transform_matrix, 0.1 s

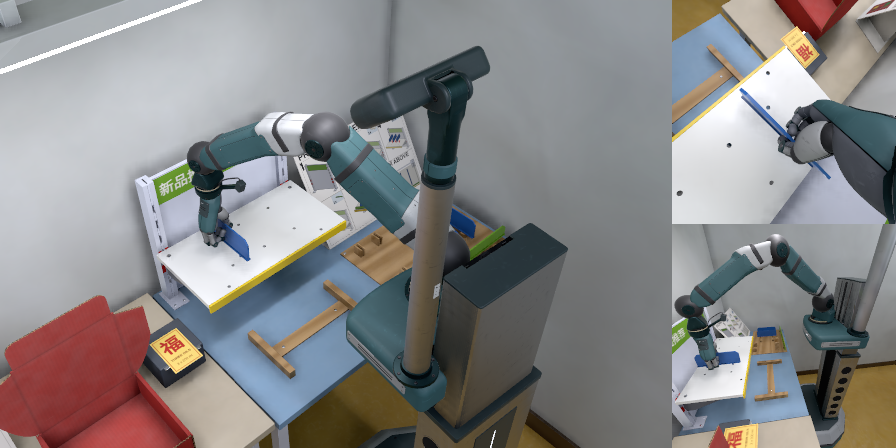R 581 205 239, 8 -60 -80, -12 79 -60, 0, tips 19 59 115, 22 62 91, 5 64 95. Base. Camera -626 809 1466, 58 -45 -68, -62 -79 0
matrix: -0.989 -0.121 0.080 0.581 -0.145 0.788 -0.599 0.205 0.010 -0.604 -0.797 0.239; gripper: 0.000; thumb: 0.019 0.059 0.115; index: 0.022 0.062 0.091; middle: 0.005 0.064 0.095
base: 0.000 0.000 0.000

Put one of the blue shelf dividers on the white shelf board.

matrix: -0.989 -0.119 0.085 0.588 -0.146 0.790 -0.595 0.221 0.004 -0.601 -0.799 0.228; thumb: 0.020 0.066 0.110; index: 0.022 0.061 0.092; middle: 0.005 0.062 0.096
